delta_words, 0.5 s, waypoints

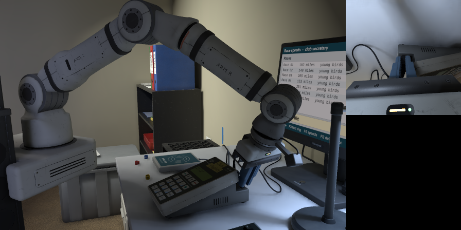R 171 290 671, -23 90 37, -85 -1 -52, 10. Camera 351, 0 18 98, 100 2 0

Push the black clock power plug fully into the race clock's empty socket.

R right 1 down 1 tipaway 1 open 15
